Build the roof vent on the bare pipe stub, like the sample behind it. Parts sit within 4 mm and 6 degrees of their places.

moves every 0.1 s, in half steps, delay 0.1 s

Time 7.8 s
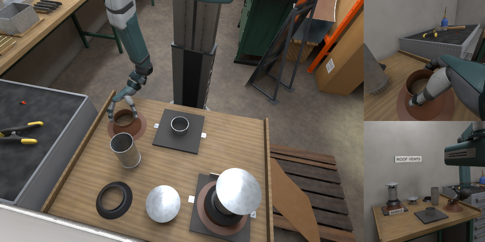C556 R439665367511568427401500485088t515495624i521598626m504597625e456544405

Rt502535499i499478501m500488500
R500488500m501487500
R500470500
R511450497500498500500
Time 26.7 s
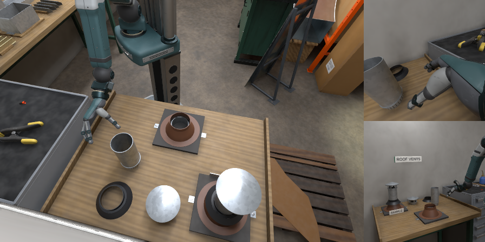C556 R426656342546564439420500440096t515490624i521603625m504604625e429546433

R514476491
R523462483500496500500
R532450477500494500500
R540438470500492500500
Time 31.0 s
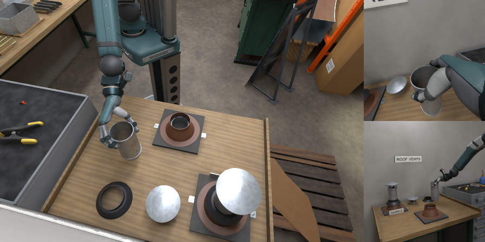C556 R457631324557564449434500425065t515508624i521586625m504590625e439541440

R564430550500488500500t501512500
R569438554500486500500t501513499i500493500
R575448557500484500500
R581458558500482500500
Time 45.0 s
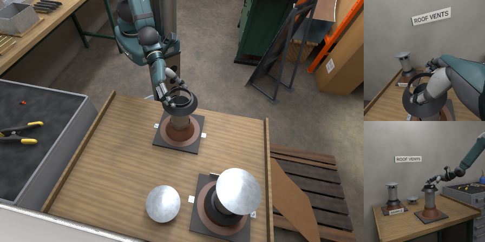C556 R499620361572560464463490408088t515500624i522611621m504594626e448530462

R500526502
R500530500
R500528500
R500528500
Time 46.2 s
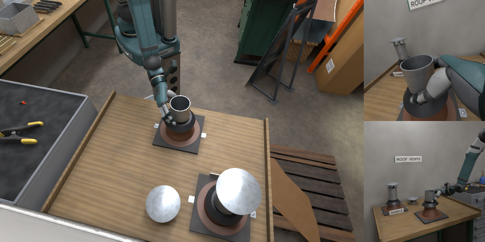C556 R500648361572559464463489408087t515500624i522611621m504594626e456543441

R500528500
R500516500
hold
hold
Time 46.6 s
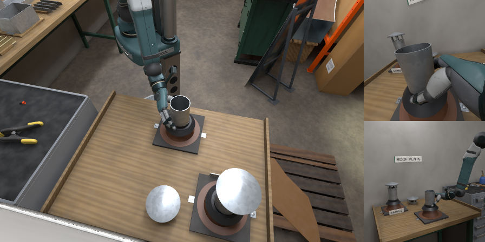C556 R499655361572559464463489408087t515500624i522611621m504594626e458547436

hold
Rt500504500i500503499m500496500
Rt500501500i500501500m500499500
Rt500499500m500501500
Rt500496500i500501500m500503500
Rt500494500i500504498m500505500
Rt500489499i500499501m500510500
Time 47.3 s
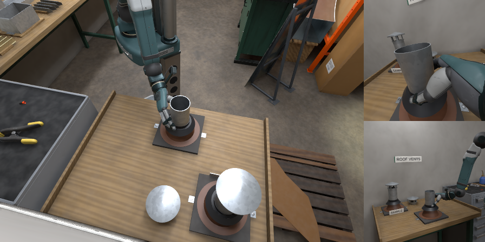C556 R499655362572559464463489408091t516499624i522613621m504596626e458547436

Rt500492499i499493503m500507500
Rt500496500i499491504
R498498500i499493503
R491486502i500495502
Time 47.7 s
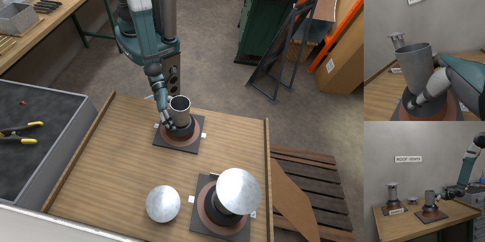C556 R499655362572559464463489408096t515489623i521609623m504604626e458547436

R483472504500502500500
R464458506500506500500
R445452505500510500500
R428460501500514498500
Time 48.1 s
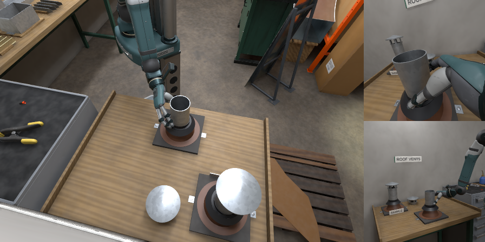C556 R495650362571560462460489409096t515490624i521604625m504604626e455543440

R416474492499520496500
R415494469498522491500
R420510446496524489500
R432524430495522486500
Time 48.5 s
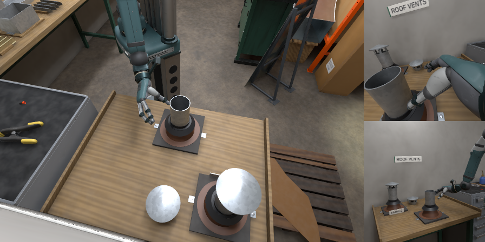C556 R478644359567557452448490415096t515490624i521604625m504604626e448539444

R447532421494518484500
R465538414492516484500
R479542409490512481500
R495544408490508481500
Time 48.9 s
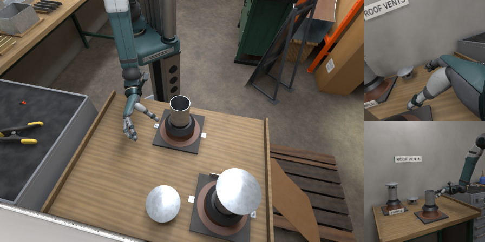C556 R468649345566548442437493423096t515490624i521604625m504604626e445549430

R505544409492506482500
R512546408492504482500
R514546409492504482500
R514546409492504482500
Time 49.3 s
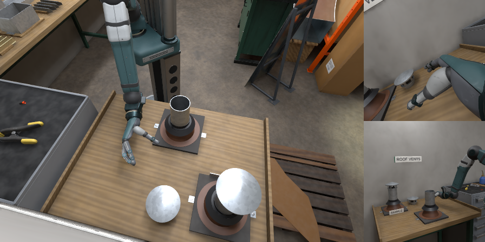C556 R468658324568535435432498427096t515490624i521604625m504604626e446567417

R515544411492502484500
R516542417495502488500
R513536427496502491500
R509526445496500493500
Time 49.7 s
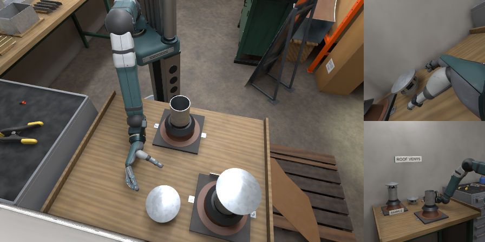C556 R472668302570521432430503429096t515490624i521604625m504604626e448587409

R505518462497500495500
R502508482
hold
R498500500500500500500
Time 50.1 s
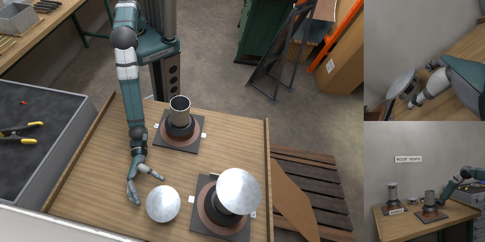C556 R474672293571517431430504429096t515490624i521604625m504604626e448598406

hold
R502500499t500498499i500502499m500502499
R510500492500498500500
R521500482m500502500
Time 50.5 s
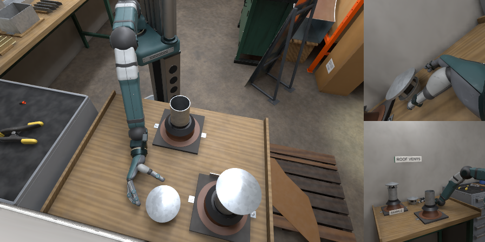C556 R474672293571517431430504429096t515489623i521604625m504604625e448598406

R534502469500496500500t500499500
R545502459500494500500
R542502463
R534500471500496500500
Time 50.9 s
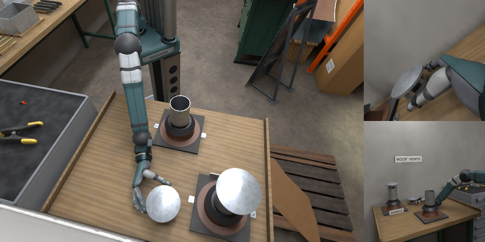C556 R481673286573517434432504427096t515487623i521602625m504607625e451605406

R524500477
R517502481500498500500
R509500490
R502498499
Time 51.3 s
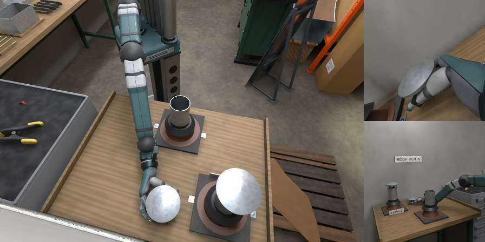C556 R488673281574517435434504425096t515488623i521602625m504607625e453614407

hold
hold
Rt501506502i501506498
Rt502510502i501499500
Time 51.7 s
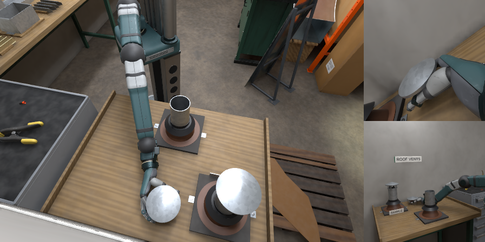C556 R488673281574517436434504425096t515488623i521602625m504607625e453614407

Ri501488503
Rt501508500
Rt501511499i501490502
Rt502512499
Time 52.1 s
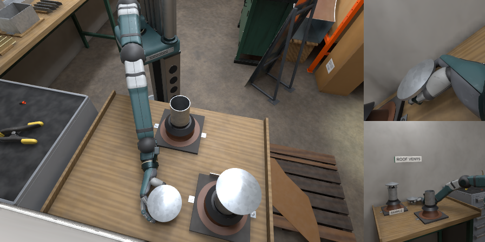C556 R488673281574517436434504425086t517498625i522591628m504607625e453614407

Rt502515498i501499500
Rt503520497i500499500
Rt502522497
Rt502520498
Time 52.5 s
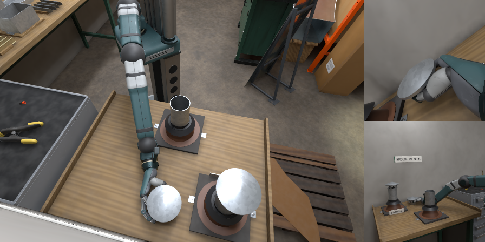C556 R488673281574517436434504425076t519509623i523593628m504607625e453614407

Rt501515501
hold
R500496500
R500484500
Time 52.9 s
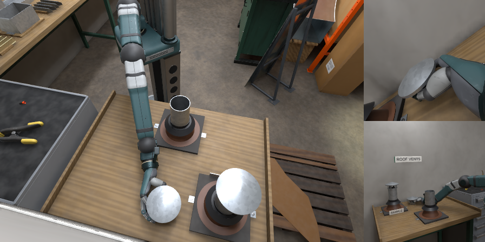C556 R488673281574517436434504425077t519510624i523596627m504607625e453614407

R500466502
R501442513
R504426526500498500500
R507416541
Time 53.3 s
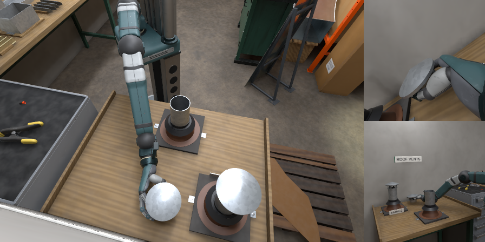C556 R488664282575517436434504425077t519510625i523596627m504607625e453606407

R510414554500498500500
R512414561500496500500
R515416565500496500500
R514420569500496500500
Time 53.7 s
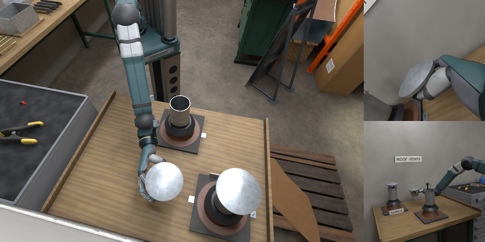C556 R489648292576517437435504424077t519510625i523596627m504607625e454581411

R516424572500496500500
R517426574500494500500
R519430576500494498500
R518432580500494498500
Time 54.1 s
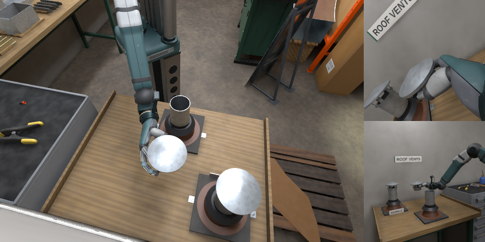C556 R492629310578517439438504422076t519510625i523596627m504607625e453561422

R517434582500494500500
R519438585498494500500
R520444589498492500500
R521454591500492500500
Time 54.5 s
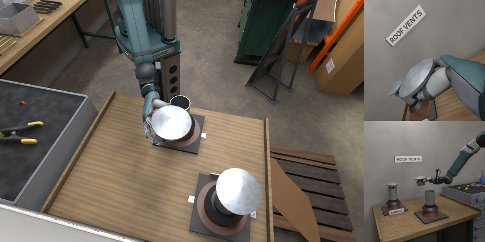C556 R495615328580516443441504419076t519510625i523596627m504607625e452545436

R520464595500492500500
R519484599500490500500
R520508597500490500500
R519532583500490498500
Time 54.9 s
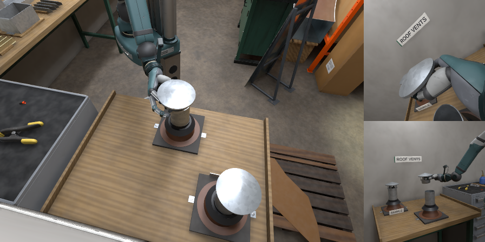C556 R498610349584516448446504416076t519510625i523596627m504606625e450535451

R516548563500492498500
R510548537
R506538516
R505522505
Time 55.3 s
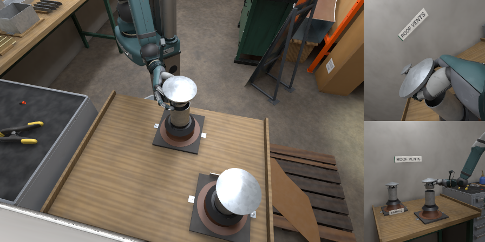C556 R500619361586515451450505414076t519510625i523596627m504606625e452535452

hold
hold
hold
hold
R500506500496500493500
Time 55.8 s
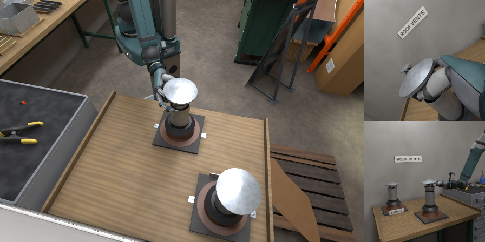C556 R501621361586515451450505413076t519510625i523596627m504606625e453536449

R500512502493500488500
R500510500494500490500
hold
R500498502
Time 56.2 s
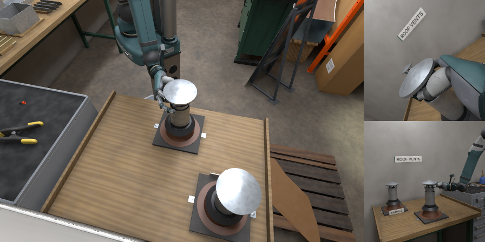C556 R501622361587508451450505413076t519510625i523596627m504606625e455539445

hold
hold
R500500500
R498502500
R498506500
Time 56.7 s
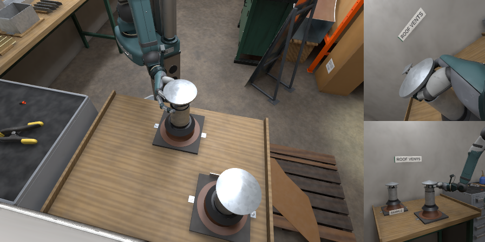C556 R501622361587508451450505413076t519510625i523596627m504606625e455539445

R500512500
R500518500
R500522502
R500524502
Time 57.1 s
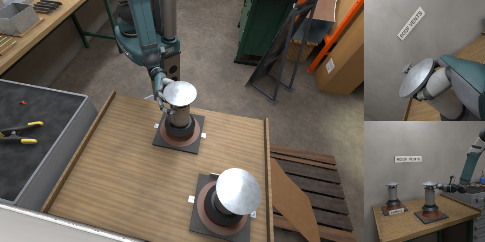C556 R501625361587508451450505413076t519510625i523596627m504606625e456541443

R500524500
R500514500
R500504500501500502500
hold
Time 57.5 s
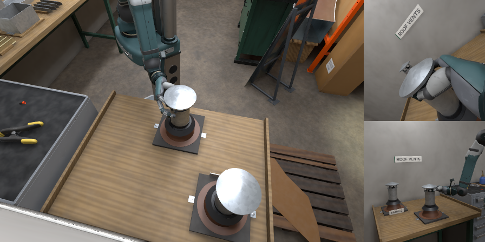C556 R501629361587508451450505413076t519510625i523596627m504606625e458544440

R498500501500500500500
hold
R500500500
Rt499498500i499494501
Rt500499500i500498500
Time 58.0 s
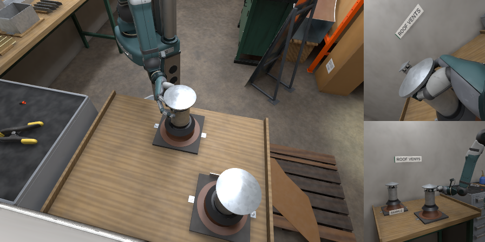C556 R501629361587509451450505413076t519510625i523596627m504606625e457544440

Ri500501500
Rt501501500i500504499
Rt500499500i500504499
Rt498482499i499507498
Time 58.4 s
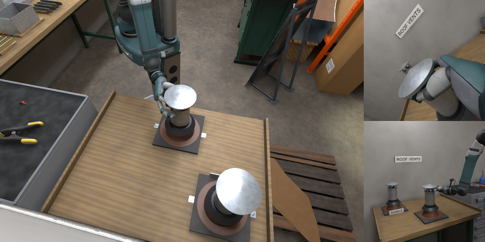C556 R501629361587509451450505413080t519506624i523596627m504606625e458544440

Rt497483499i498510497
Rt497485497
Rt498496499m500499500
Rt499500500m500498500
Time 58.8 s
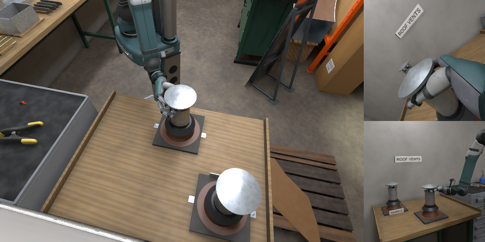C556 R501630361587509451450505413096t516489624i522604625m504606625e458544440

Ri500499501
hold
R498500501
R486500507500502500500
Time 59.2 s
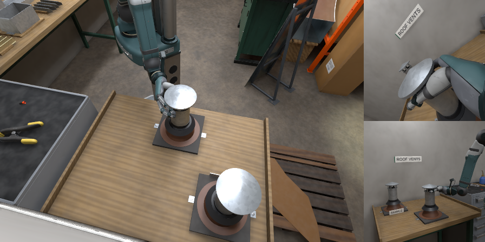C556 R501630361587509451450505413096t515489623i521604625m504605625e458544440

R472498516500504500500
R453498526500508500500
R437498532500510500500
R430496524500512500500
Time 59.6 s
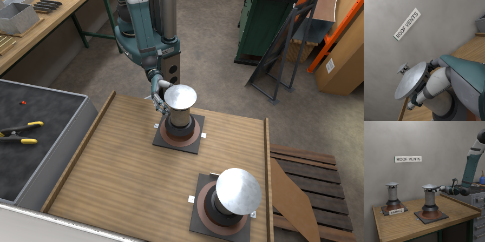C556 R494629364585509448447505415096t515489624i521604625m504605625e455542441

R430494510500514500500
R427488487503516505500
R426478472506516510500
R439454471509514514500
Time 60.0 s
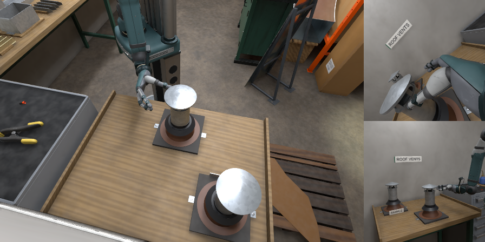C556 R479628366579511439439505421096t515489624i521604624m504605625e449539444

R458430480512508519500
R483412492513500522500
R507404504515494522500
R536410515515486524500
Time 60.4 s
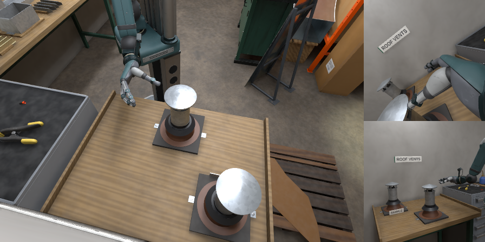C556 R470615361573526437434502425096t515489624i521604624m504605625e441529463

R556422522515482524500
R562436523514480520500
R561448521511482515500
R550460516506486510500
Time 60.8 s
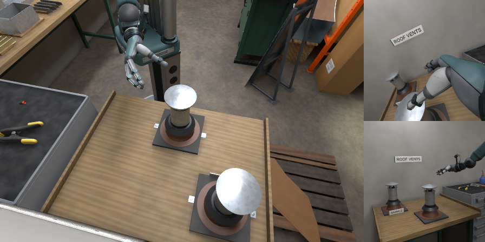C556 R478599365574543447442500419096t515489624i521604624m504605625e438524485

R534472512502490507500
R519488507
hold
R502500500
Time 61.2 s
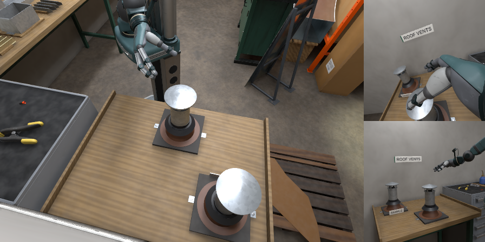C556 R487592369575550456450500413096t515489624i521604624m504605625e436524489

R500500500500500500500
hold
hold
hold
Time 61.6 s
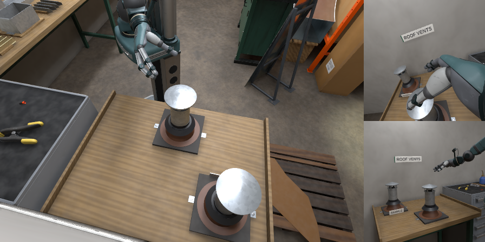C556 R488592368575550457450500413096t515489624i521604624m504605625e436524489

hold
hold
hold
